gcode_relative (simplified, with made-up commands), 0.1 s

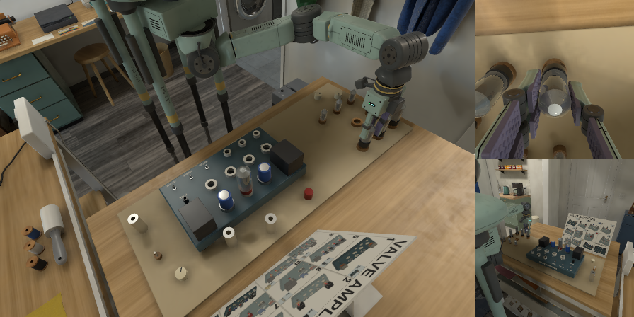R 786 146 88, 0 0 -100, -22 -98 0, 28. Base. Camera 925 -458 655, -50 38 -77, 71 70 -12

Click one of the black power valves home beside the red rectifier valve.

G91 G1 X-6.2 Y-11.5 Z14.8 A0.0 B0.1 C1.5 S18.7
